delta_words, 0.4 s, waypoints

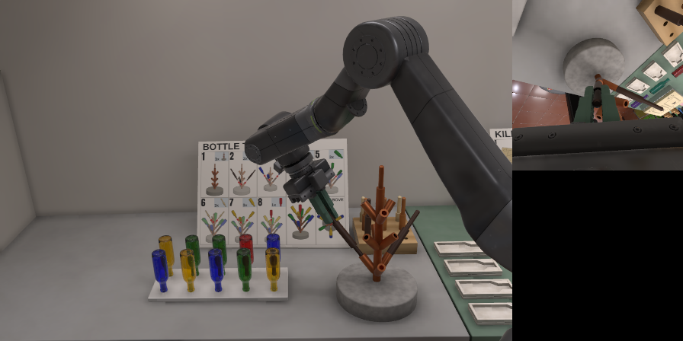R 140 527 1013, 47 87 -14, 71 -27 65, 10. Base. Camera 712, -2 37 93, 100 5 0

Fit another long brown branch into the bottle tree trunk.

R right 14 down 18 near 8 close 3 B500500500
